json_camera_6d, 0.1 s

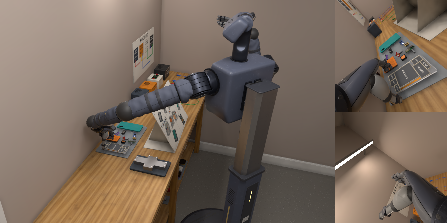R 312 -551 1938, -98 -18 2, 11 -54 84, 96, tips 15 -12 123, 21 106 124, 4 106 125, -13 107 122, -28 104 102. L -347 177 1846, -3 86 51, -28 48 -83, 86, tips 15 4 124, 24 -97 126, 6 -97 125, -10 -40 66, -22 -39 60. Base. Camera 1135, 4 -87 -50
{"right": {"position": [0.312, -0.551, 1.938], "rotation": [0.139, -0.826, -0.546, 0.109, -0.536, 0.837], "gripper": 0.096, "thumb": [0.015, -0.012, 0.123], "index": [0.021, 0.106, 0.124], "middle": [0.004, 0.106, 0.125], "ring": [-0.013, 0.107, 0.122], "little": [-0.028, 0.104, 0.102]}, "left": {"position": [-0.347, 0.177, 1.846], "rotation": [0.961, 0.163, -0.224, -0.276, 0.479, -0.833], "gripper": 0.086, "thumb": [0.015, 0.004, 0.124], "index": [0.024, -0.097, 0.126], "middle": [0.006, -0.097, 0.125], "ring": [-0.010, -0.040, 0.066], "little": [-0.022, -0.039, 0.060]}, "base": [0.000, 0.000, 0.000]}

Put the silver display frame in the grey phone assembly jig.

{"right": {"position": [0.312, -0.551, 1.938], "rotation": [0.141, -0.824, -0.548, 0.109, -0.537, 0.836], "gripper": 0.096, "thumb": [0.015, -0.012, 0.123], "index": [0.021, 0.106, 0.124], "middle": [0.004, 0.106, 0.125], "ring": [-0.013, 0.107, 0.122], "little": [-0.028, 0.104, 0.102]}, "left": {"position": [-0.347, 0.179, 1.848], "rotation": [0.961, 0.167, -0.222, -0.276, 0.476, -0.835], "gripper": 0.086, "thumb": [0.015, 0.002, 0.125], "index": [0.024, -0.098, 0.125], "middle": [0.006, -0.098, 0.125], "ring": [-0.010, -0.040, 0.066], "little": [-0.021, -0.039, 0.060]}, "base": [0.000, 0.000, 0.000]}
